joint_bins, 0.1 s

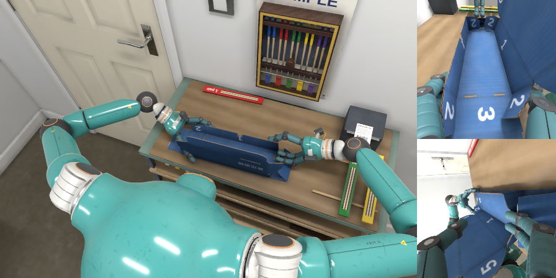R joints 53 73 -53 102 146 -52 99, 432 -142 952, -3 91 -41, -6 -41 -91, 66, tips 0 -42 146, 12 40 147, -12 41 147. L joints 43 65 -43 107 -64 53 -155, 405 118 890, -4 -82 -57, -100 4 0, 126, tips 0 77 145, 12 -66 146, -12 -67 147. Torso joints 471. Base. Camera -128 -234 1855, 48 29 -83, 39 -92 -9

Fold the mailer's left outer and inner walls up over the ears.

132 131 127 131 126 128 135 104 128 134 128 128 122 128 128 122 128 128 128 128 128 128 128 128 251 128 128 128 128 128 128 128 128 128 128 128 128 128
